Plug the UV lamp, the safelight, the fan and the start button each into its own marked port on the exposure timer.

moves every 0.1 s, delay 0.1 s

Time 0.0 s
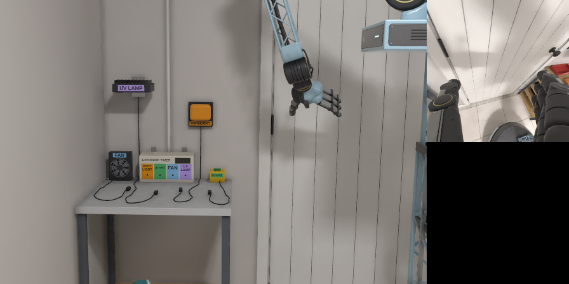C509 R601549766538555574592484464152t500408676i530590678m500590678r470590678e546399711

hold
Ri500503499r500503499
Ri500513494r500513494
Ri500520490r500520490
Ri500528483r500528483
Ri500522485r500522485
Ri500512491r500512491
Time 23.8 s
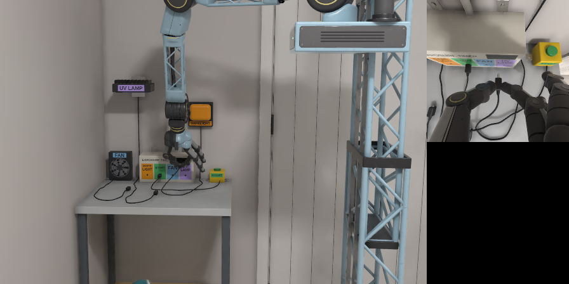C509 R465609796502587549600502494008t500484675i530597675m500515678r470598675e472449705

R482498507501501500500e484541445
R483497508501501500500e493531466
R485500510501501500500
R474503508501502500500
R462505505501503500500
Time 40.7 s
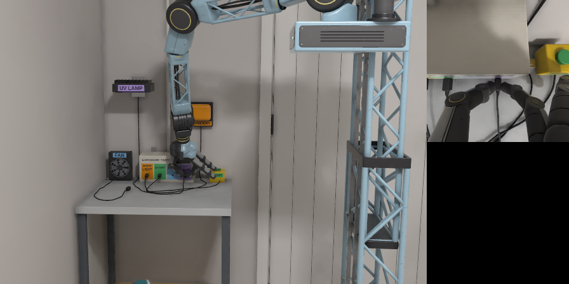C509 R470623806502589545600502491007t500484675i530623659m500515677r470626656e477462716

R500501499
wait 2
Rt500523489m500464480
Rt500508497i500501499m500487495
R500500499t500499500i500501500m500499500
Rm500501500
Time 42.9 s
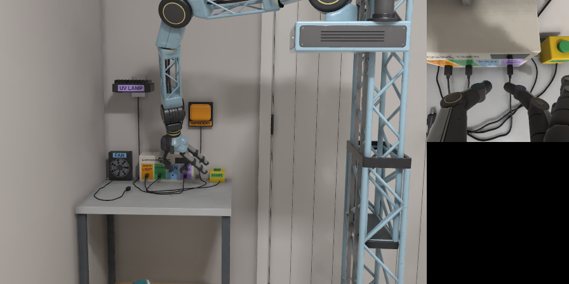C509 R457614794502589545599502490024t500475676i530624657m500523678r470625657e468461691

R456499472501502499500
R456501474
R456505475500502500500
R456506476
R457508477501501500500
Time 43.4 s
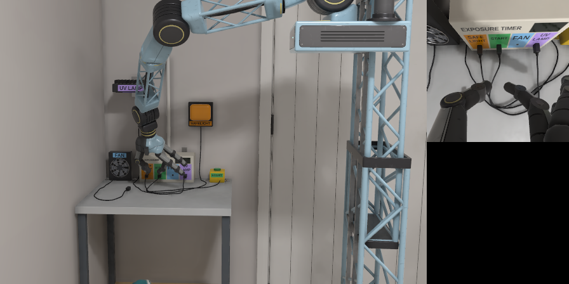C509 R436614781505589545599501486024t500475676i530624657m500523678r470625657e467475671

R459508480501501500500
R464509482
R471508487500501501500
R480506491
R488504494
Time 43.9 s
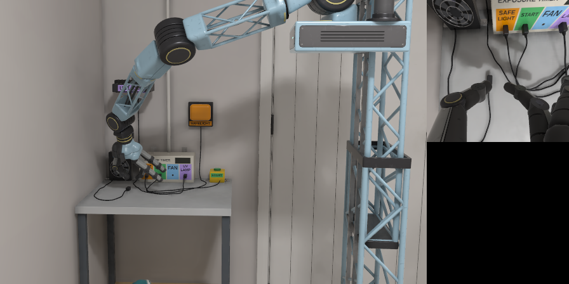C509 R416618771506589546599501484024t500475676i530624657m500523678r470625657e470489666

R494502497
R498501499500500500500
hold
hold
hold
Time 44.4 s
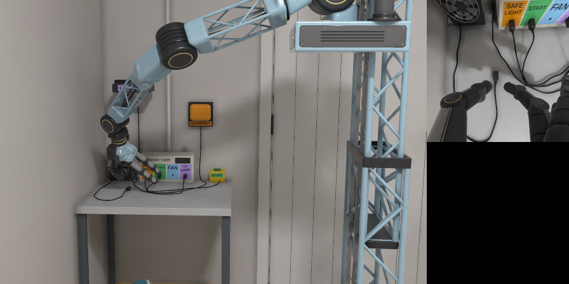C509 R413619769506589546599501484024t500475676i530624657m500523678r470625657e471492666

hold
Re498495503
Re497491506
Re497490507
R500500503
R500503506
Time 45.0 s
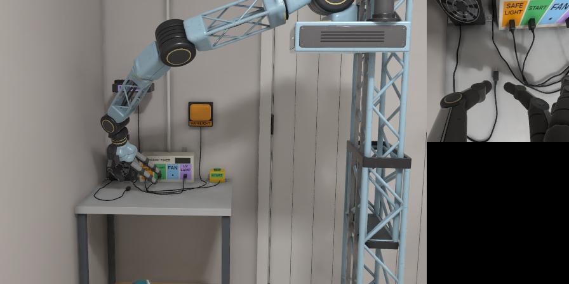C509 R413619769506589546599502484024t500475676i530624657m500523678r470625657e470489668

R500508509
R501513512499500501500
R502517512
R500517507
R500515502
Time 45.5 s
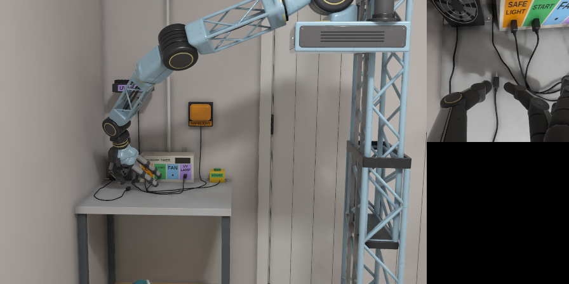C509 R413625775506589545599502483024t500475676i530624657m500523678r470625657e473495677

R499510500
R500506500
R501503501
hold
hold
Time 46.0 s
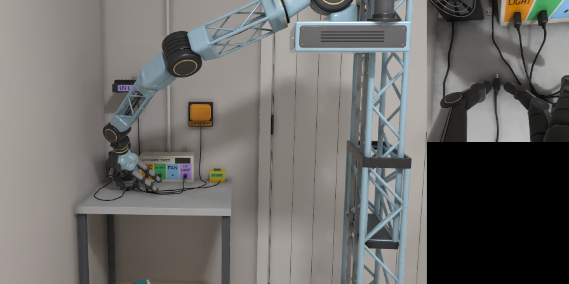C509 R413629775505589545599502484024t500475676i530624657m500523678r470625657e475498678

hold
hold
R501499500t500503500m500497500
R501497499t500505500m500496500
Rm500496500
Rt500505500m500496500
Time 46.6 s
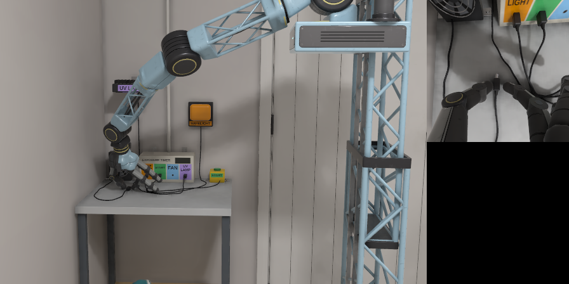C509 R413628774505589545599502484017t500479676i530624657m500520678r470625657e474497677

R500501500t500505500m500496500
Rt500505500m500496500
R500503500t500501500m500499500
R500504500t500511495i500497503m500483493r500498502
Rt500522489i500493506m500466482r500494505
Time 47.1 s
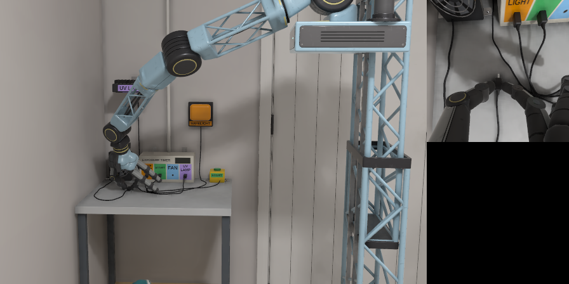C509 R413629774505589545599502484012t500482676i530624657m500517678r470625657e474498678

R501501500t500530483m500455471r500492507
R501495500i500492506r500492506
R501487502t500529484i500492506m500456472r500492506
R504476509500499500500i500492506r500492506
R511470517i500492505r500492505
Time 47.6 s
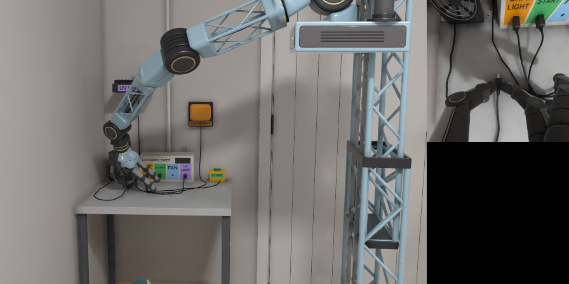C509 R413625775505589545599502484008t500485674i530613666m500516677r470614666e473496677

R523473524500498500500i500492505r500492505e489468503
R536481529500497499500i500492505r500492505e492468509
R546490528500496499500i500492505r500492505e494468514
R550496525500497500500e496468520
R552501520500497500500e498471526
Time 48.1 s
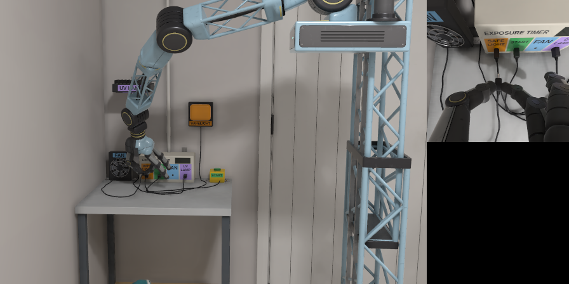C509 R433615789503589546599502490008t500485674i530601674m500516677r470601674e468475682

R551504517500497500500
R546508514
R539511513499499499500
R527512513499499499500
R516511514
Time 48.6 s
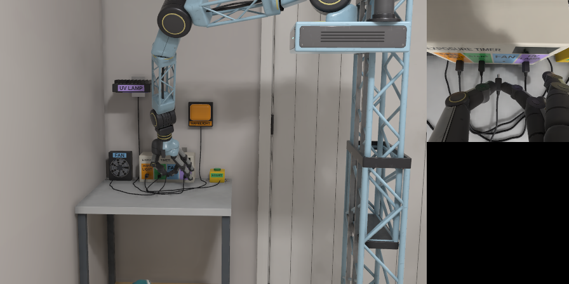C509 R454620797501589545600502494008t500485674i530599675m500516677r470600675e471466699

R508509512
R503505509
R500501505
hold
hold
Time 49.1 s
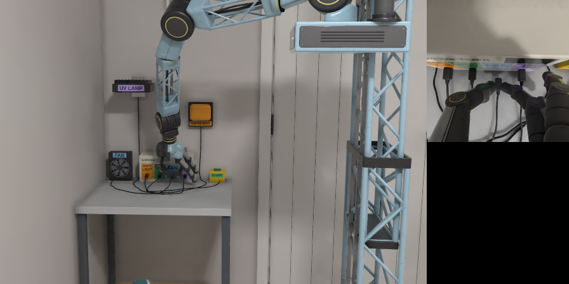C509 R457622801502589545600501494008t500485674i530599675m500516677r470600675e472468703

Ri500509494r500508495
Ri500516489r500516490
Ri500518488r500518488
Ri500517487r500515489
Ri500513490r500510492
Rr500508492
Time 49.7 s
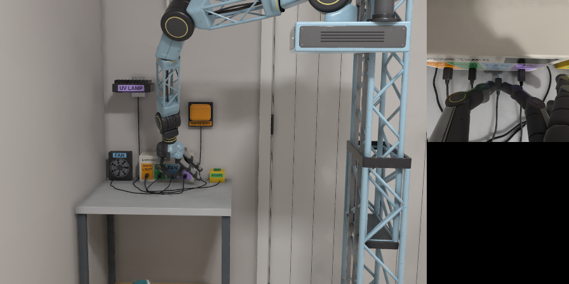C509 R457622801502589545600501494008t500485674i530620661m500516677r470619662e472468703

Ri500504496
Rr500505496
hold
hold
R500500501
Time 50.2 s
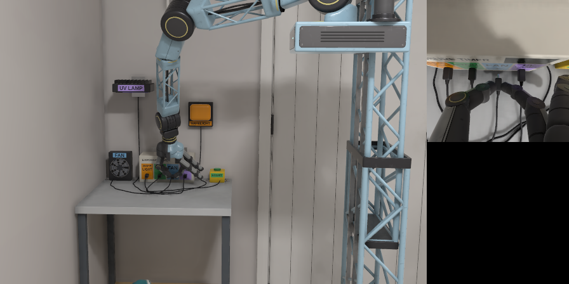C509 R457622801502589545600501494008t500485674i530621660m500516677r470626656e472468703

R499501503
R498501504
R498501505501500501500
R498500505
R500500505500500500500
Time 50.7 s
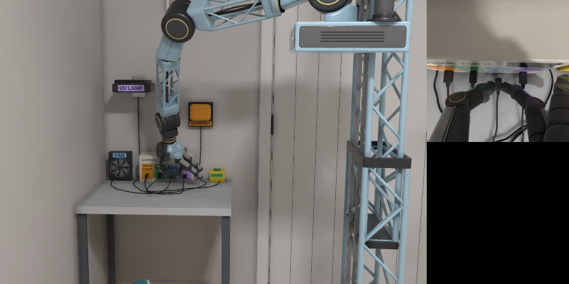C509 R456623803501589546600502494008t500485674i530621660m500516677r470627655e473469703

R500500505
R500500505
R500500506
R500500507
R501501509
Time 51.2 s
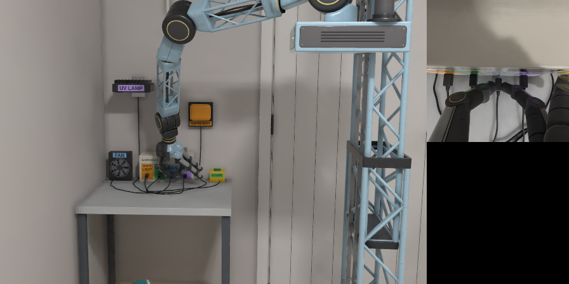C509 R456623805502589545600502494007t500485674i530621660m500516677r470627655e473471705

R501502510
R501502512
R501502515
R502502517
R502503518
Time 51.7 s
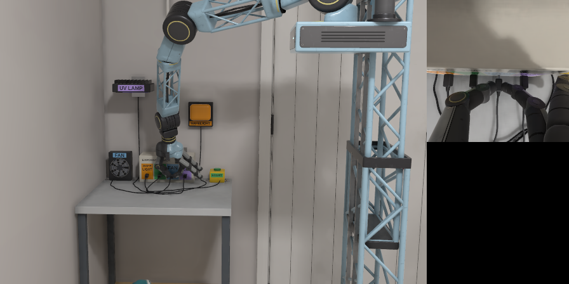C509 R456623805502589545600501494007t500486674i530621660m500516677r470627655e474471706

R500501501500500500500 B500500500
R501501501501500500500
hold
hold
R500500501
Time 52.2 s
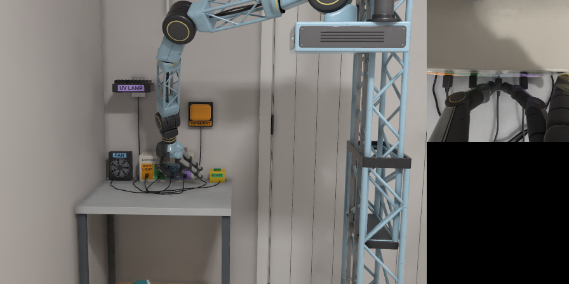C509 R456623806502589545600501493007t500485674i530621660m500516677r470627655e474471705

hold
Rt500523489m500463480
Rt500509496i500502498m500484494
R500500500t500499500i500501500m500499500
R501500501m500500499
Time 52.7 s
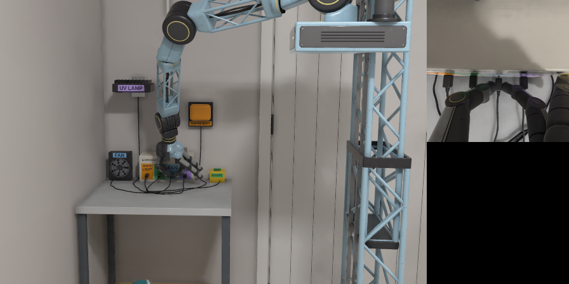C509 R456623806502589545600501493009t500485674i530620661m500517677r470627655e473471705

Ri500501499m500500499
Rt500500499
Rt500498500m500501500
Rt500497500m500502500
Rt500497500m500502500
Ri500499501
R500499500501500500500t500497501i500502498r500499501
R500496498502500500500t500496501i500503498m500501500
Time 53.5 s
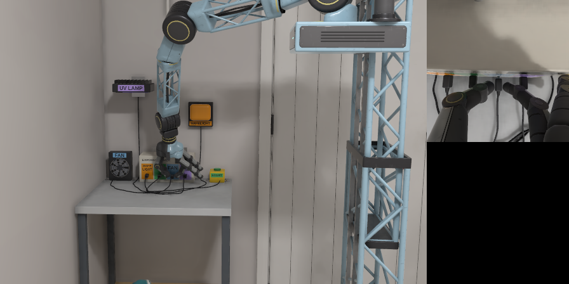C509 R456623806502589545600501494017t500480674i530621660m500521677r470627655e474471705

R500493495504501500500i500503497m500501501r500498502
R500490489507501500500t500497501i500502498m500501501
R501489482509501499500i500501499
R500491481509501499500i500504496
R500495485508501499500
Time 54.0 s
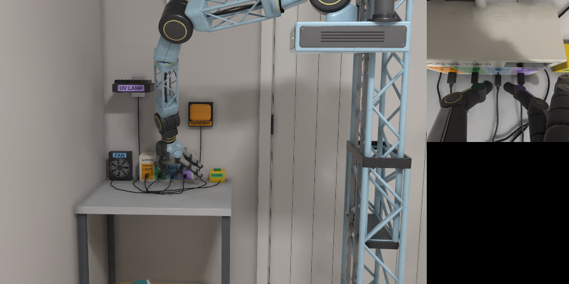C509 R456619802502585553600502493022t500477675i530621660m500522678r470625657e470471694

R501499492
Ri500504496
hold
hold
hold
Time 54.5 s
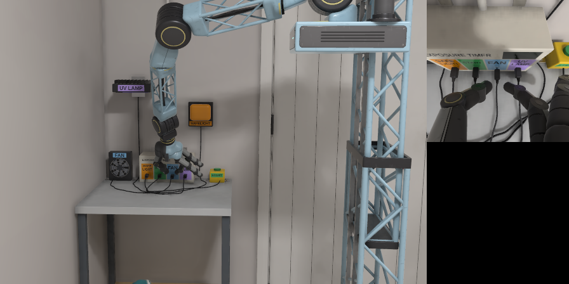C509 R456618798503581559600502492023t500476675i530622660m500522678r470625657e468475682

R500502501
R501506504
R502511507
R502515508
R501514506
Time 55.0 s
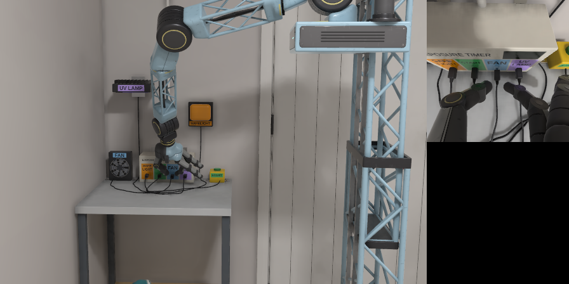C509 R456620799503581559600502492023t500476675i530622660m500522678r470625657e469478683

R501511503
R499505501
hold
R500500500
hold
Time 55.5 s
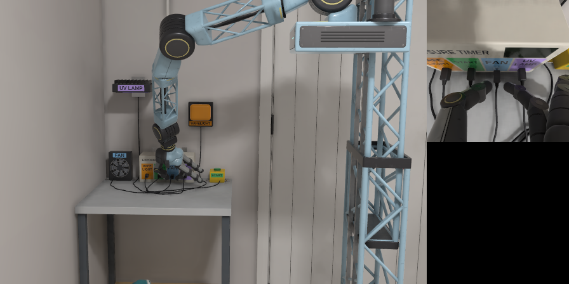C509 R456625801503581559600502492023t500476675i530622660m500522678r470625657e471484684

hold
Rt500503500i500503497m500496500
Rt500504500m500495500
Rm500495500
Rt500504501m500495500
Rt500504501m500495500
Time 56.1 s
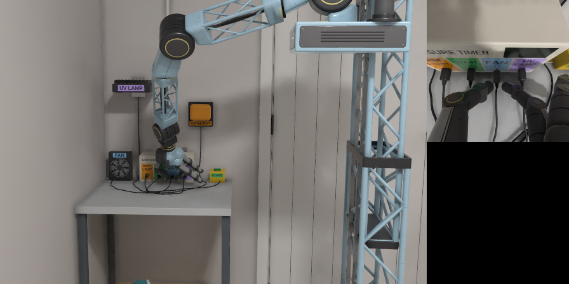C509 R456625801503581559600502492015t500480675i530621660m500517678r470625657e471484684

Rt500504500m500495500
Rm500495500
Rt500500499m500495500
Rt500501500m500499500
Rt500510496i500502498m500486493r500497503
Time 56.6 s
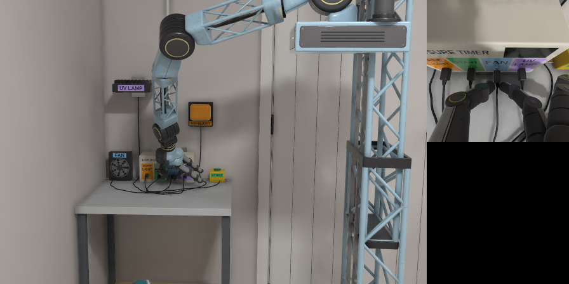C509 R456625801503581559600502492006t500482676i530621660m500512679r470625657e471484684

Rt500517493i500497502m500478488r500493506
Ri500494505m500478489r500493506
R501500501t500516493i500493505m500477488r500492506
R501500504t500519492i500495503m500472485r500492506
R501499507t500516493i500495503m500477488r500492506
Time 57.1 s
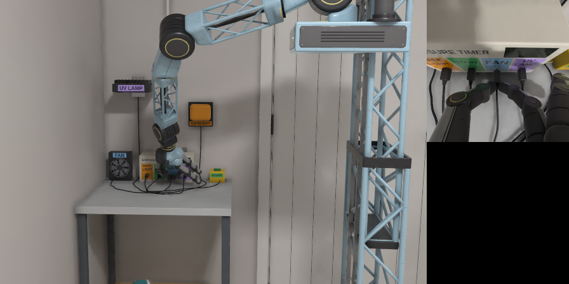C509 R456625801503581559600502492001t500485675i530611668m500509677r470615665e471484684

R501499509t500518492i500493505m500472485r500492505
R501499511t500521490i500492505m500468482r500492505
R501500511t500524488i500495503m500464478r500492505
R502500512t500527486i500500499m500460474r500492505
R502500515t500529484i500499500m500457471r500493504
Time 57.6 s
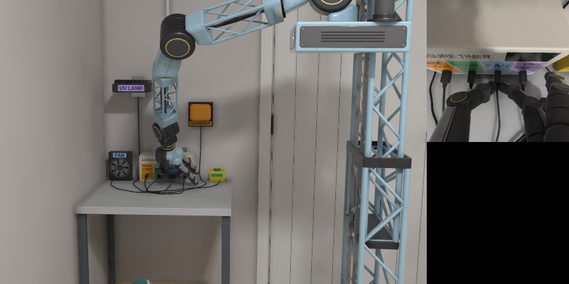C509 R456625802503581558600502492000t500486675i530603673m500510677r470604672e471484686

R503500516i500497502r500496502
R503500516i500494503
Rr500499500
R503501516i500498501r500498500
Ri500498501r500498501
Ri500498501r500497501
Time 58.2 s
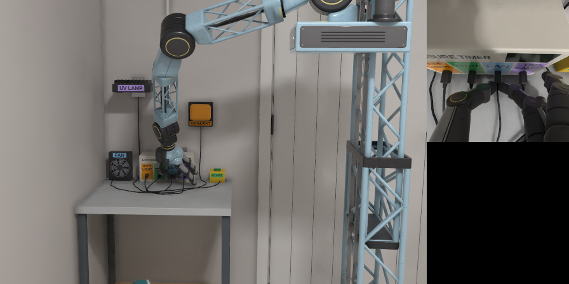C509 R456624803503581558600502493000t500487674i530599675m500510677r470597675e471483687

R503501512
R502501503
R502501499
R502501498
R502501498
R501501498
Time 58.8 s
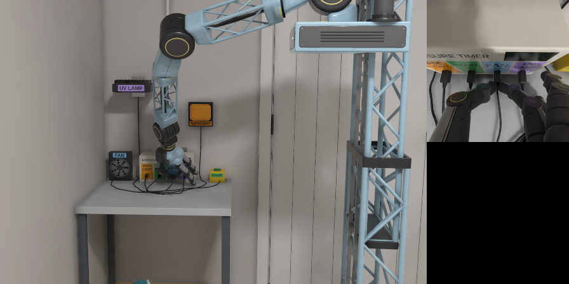C509 R456624802503581559600502492000t500486674i530597676m500509677r470595676e471483685

R500501498500500500500
hold
hold
R500500500 B500500500
hold
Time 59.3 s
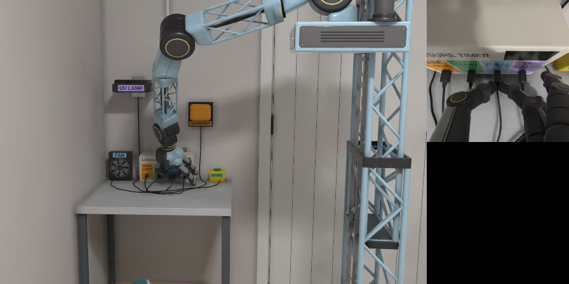C509 R456625802503581559600502492000t500486674i530597676m500509677r470595676e471484685

hold
hold
Ri500499500m500457471
Rt500523488i500504497m500465478r500506497
Rt500506496i500516491m500488493r500518490
Rt500492501i500517490m500509501r500522487
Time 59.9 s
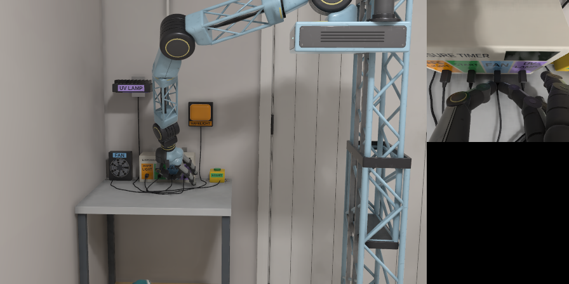C509 R456625802503581559600502492001t500486675i530601673m500509677r470601673e471484685

Rt500489501i500520487m500514501r500521486
Rt500489502i500515488m500515502r500515489
Ri500511491m500509501r500509493
Rt500497501m500502501
R500499500m500499500
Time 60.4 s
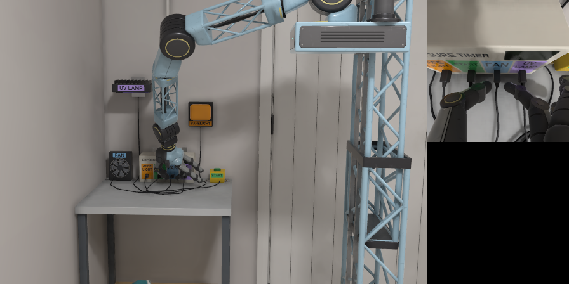C509 R456625802503581559600502492026t500475676i530623658m500524678r470625657e471484685

R500496497t500501500
R500492493
R500483487
R500475481499500500500
R498467473498499500500
